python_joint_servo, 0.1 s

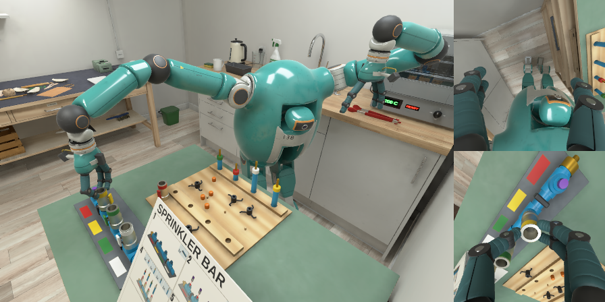R joints 14 116 -45 57 137 -74 158, 250 -765 137, 0 1 -100, -91 42 0, 23, tips 0 -20 145, 12 19 146, -12 20 146. L joints 122 61 -63 114 -55 102 -3, 325 97 330, 0 0 -100, 0 -100 0, 126, tips 0 75 145, 12 -74 147, -12 -74 147. Torso joints 467. Base. Camera 899 -597 635, -79 29 -53, 34 94 2
right.servo_j([0.252, 2.032, -0.784, 1.002, 2.396, -1.286, 2.761])
right.gripper.move(0.023)
right.move_thumb(0.000, -0.020, 0.145)
right.move_index(0.012, 0.019, 0.146)
right.move_middle(-0.012, 0.020, 0.146)
left.servo_j([2.130, 1.059, -1.103, 1.994, -0.962, 1.772, -0.048])
left.gripper.move(0.126)
left.move_thumb(0.000, 0.075, 0.145)
left.move_index(0.012, -0.074, 0.147)
left.move_middle(-0.012, -0.074, 0.147)
torso.move(0.467)
base.move(0.000, 0.000, 0.000)

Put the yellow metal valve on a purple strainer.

right.servo_j([0.252, 2.037, -0.784, 1.010, 2.400, -1.290, 2.772])
right.gripper.move(0.009)
right.move_thumb(0.000, -0.016, 0.144)
right.move_index(0.012, 0.017, 0.145)
right.move_middle(-0.012, 0.016, 0.145)
left.servo_j([2.129, 1.061, -1.103, 1.995, -0.962, 1.772, -0.049])
